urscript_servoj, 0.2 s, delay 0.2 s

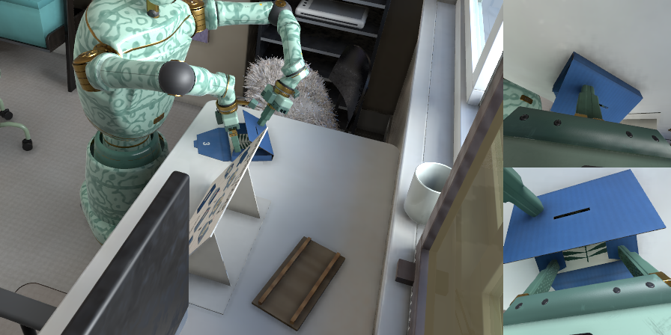R joints 128 6 -120 113 99 -61 87, 464 27 28, 20 15 -97, 61 -79 0, 110. L joints 115 42 -109 99 145 -76 125, 509 125 55, -26 -44 -86, 86 -51 0, 0. Torso joints 151. Base. Camera 1116 -1160 1065, -33 68 -65, 86 50 9
servoj([2.2392, 0.1127, -2.0902, 1.9786, 1.7349, -1.0646, 1.5200]) # right
rq_move(1) # right
servoj([2.0128, 0.7386, -1.9025, 1.7319, 2.5313, -1.3222, 2.1867]) # left
rq_move(255) # left
set_torso([0.151])
set_base([0.000, 0.000, 0.0000])

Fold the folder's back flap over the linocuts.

servoj([2.2260, 0.1162, -2.0937, 1.9717, 1.7229, -1.0555, 1.5150]) # right
rq_move(0) # right
servoj([2.0013, 0.7370, -1.9051, 1.7355, 2.5133, -1.3074, 2.1842]) # left
set_base([0.000, 0.000, 0.0001])
